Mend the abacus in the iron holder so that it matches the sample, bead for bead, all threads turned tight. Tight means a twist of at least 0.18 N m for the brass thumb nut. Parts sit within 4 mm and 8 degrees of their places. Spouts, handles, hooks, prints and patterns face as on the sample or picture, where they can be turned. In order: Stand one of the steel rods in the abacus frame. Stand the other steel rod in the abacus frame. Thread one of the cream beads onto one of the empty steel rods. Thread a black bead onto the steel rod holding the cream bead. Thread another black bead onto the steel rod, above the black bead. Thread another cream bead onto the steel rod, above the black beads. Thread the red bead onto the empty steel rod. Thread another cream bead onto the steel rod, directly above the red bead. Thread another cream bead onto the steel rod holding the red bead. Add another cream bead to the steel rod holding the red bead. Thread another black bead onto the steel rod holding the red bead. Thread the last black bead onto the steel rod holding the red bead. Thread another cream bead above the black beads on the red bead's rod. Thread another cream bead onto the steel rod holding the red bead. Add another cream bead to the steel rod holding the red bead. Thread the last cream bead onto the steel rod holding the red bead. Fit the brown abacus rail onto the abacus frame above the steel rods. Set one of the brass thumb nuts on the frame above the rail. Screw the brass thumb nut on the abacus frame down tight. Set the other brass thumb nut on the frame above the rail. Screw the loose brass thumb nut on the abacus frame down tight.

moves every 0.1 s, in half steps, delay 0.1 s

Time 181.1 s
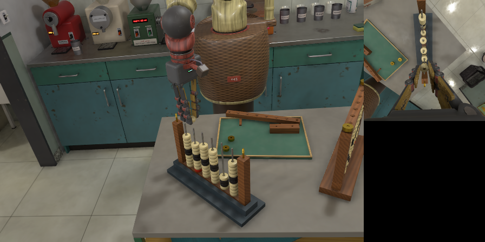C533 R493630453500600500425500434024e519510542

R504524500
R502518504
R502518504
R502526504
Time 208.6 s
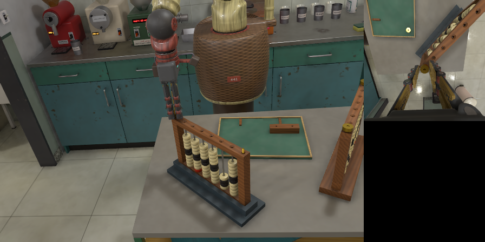C533 R481632469500600500501500400029e513504551

R502496504500390500500
R502496502500390500500
R502496502500390498500
R502496502500390498500
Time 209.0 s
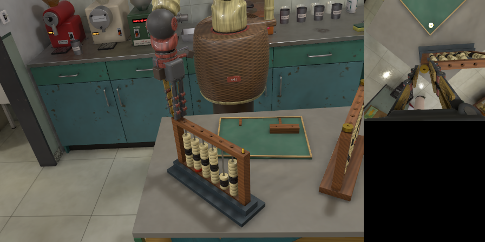C533 R480632469500600500572500430029e513504551

R502498502498390500500
R502498502498390500500
R504496504500390500500
R502494502500392500500
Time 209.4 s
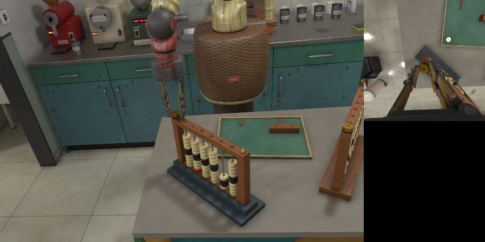C533 R480632469500600500600500502029e513504551

R502496502498392500500
R502498502498390500500
R502496504500390500500
R502496502500390500500
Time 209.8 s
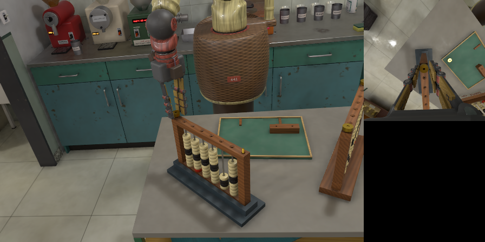C533 R480632469500600500561500579029e513504551

R502496502500390498500
R504498502500390498500
R502496502498392500500
R502496502498392500500
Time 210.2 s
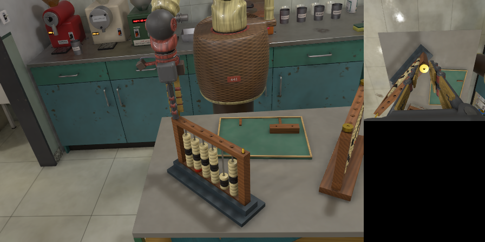C533 R481632469500600501487499599029e513504551

R502496502498390500500
R502496502500396500484
R502496502500430500500
R502496502500468500500
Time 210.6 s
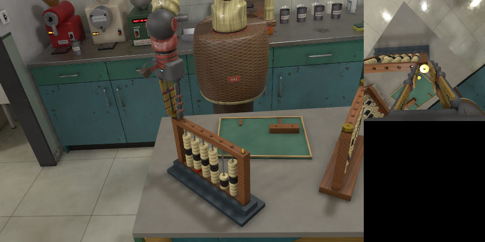C533 R480632469500600501427499569029e513504551

hold
R502496504500498500500
hold
R504496502
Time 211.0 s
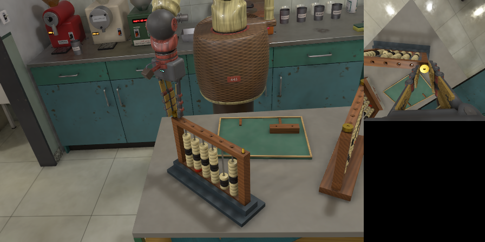C533 R480632469500600501425499566024e513504551

hold
hold
R504496502500546500500
R502496502500590500500
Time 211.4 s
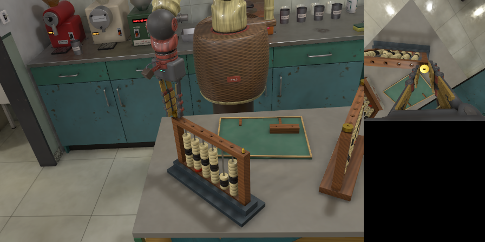C533 R480632469500600501426499568023e513504551

R502496502500610500500
R502496502500612500500
R504496502500614502500
R504496502502614502500
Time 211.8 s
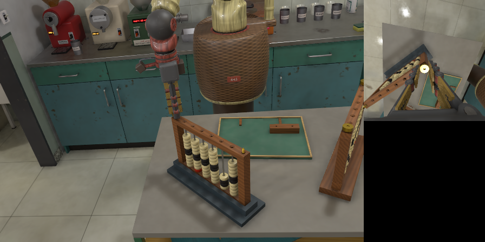C533 R480632469501600500496500600023e513504551

R504496502502612500500
R502496502500612500500
R502496504500614500500
R504496504502614500500
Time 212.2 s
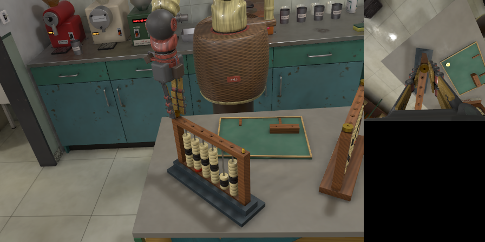C533 R480632469500600500577500564023e513504551

R504496504502612500500
R504496502502612500500
R502496502500614500500
R502496502500614500500
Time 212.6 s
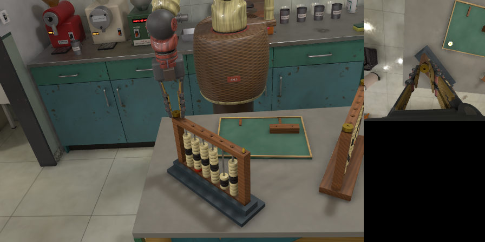C533 R480632469500600500600500498023e513504551

R502496502500612500500
R504496502502612500500
R504496502502614500500
R504496502502614502500
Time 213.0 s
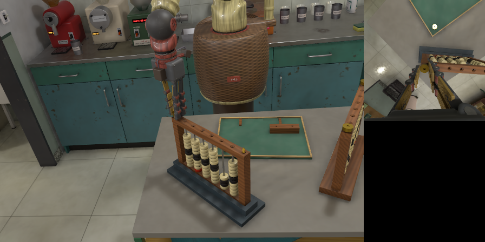C533 R480633469501600500559499420023e513504551

R504496502500612502500
R504496502500612502500
R504496500500612500500
R504496500502614500500
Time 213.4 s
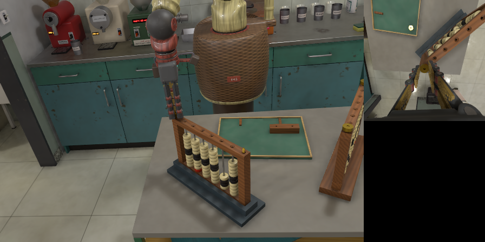C533 R480633469500600499483499402023e513504552

R504496500502614500500
R504496502502612502500
R506494503500612502500
R504494502500612500500
